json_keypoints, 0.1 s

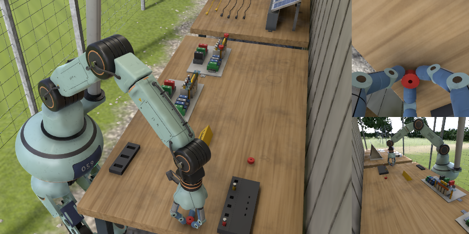R 553 -73 17, 0 -1 -100, 69 72 0, 19, tips 0 -17 146, 14 9 146, -17 9 146. Base. Camera 929 -682 935, -46 65 -60, 82 57 0
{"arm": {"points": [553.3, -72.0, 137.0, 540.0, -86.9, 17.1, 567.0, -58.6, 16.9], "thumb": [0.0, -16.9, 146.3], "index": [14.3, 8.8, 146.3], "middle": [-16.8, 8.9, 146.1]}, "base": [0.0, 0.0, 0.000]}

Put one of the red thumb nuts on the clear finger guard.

{"arm": {"points": [551.3, -69.1, 143.3, 543.1, -78.7, 23.4, 560.0, -61.0, 23.3], "thumb": [0.0, -6.8, 141.8], "index": [2.1, 1.6, 139.4], "middle": [-3.9, 2.5, 139.9]}, "base": [0.2, -0.1, 0.000]}
